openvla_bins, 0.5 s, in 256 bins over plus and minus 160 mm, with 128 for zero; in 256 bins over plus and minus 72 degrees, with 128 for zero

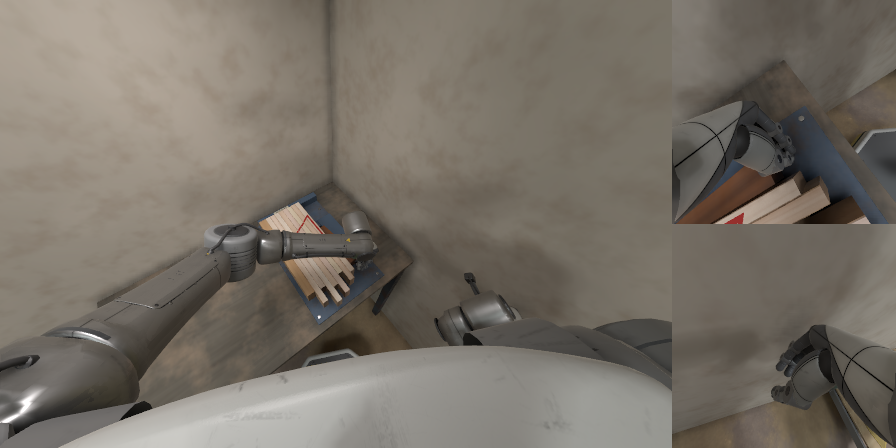R 422 271 638, 2 49 87, 100 3 -4, 23, tips 15 31 134, 25 70 135, 7 70 135, -11 71 131. L 92 158 838, -29 79 55, -74 18 -65, 0, tips 18 -45 134, 25 -55 135, 6 -54 135, -10 -56 131. Base. Head -10 54. Camera 805, 0 -58 -81

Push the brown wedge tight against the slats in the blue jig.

127 127 129 128 128 128 57 128 128 128 128 128 128 128 128 128 128 128 128 149 121 97 128 129 127 0 128 128 128 128 128 128 128 128 128 128 128 128 128 128 128 128 128
